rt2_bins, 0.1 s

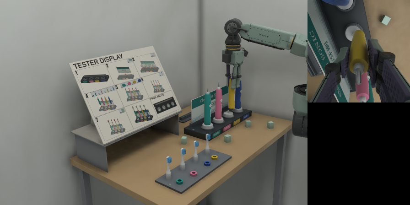R 648 -224 1042, -1 0 -100, -97 25 1, 26. Base. Camera -83 1053 1442, 66 -69 -31, -73 -68 -4

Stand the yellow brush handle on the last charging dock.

0 131 128 125 128 127 124 255 128 128 128
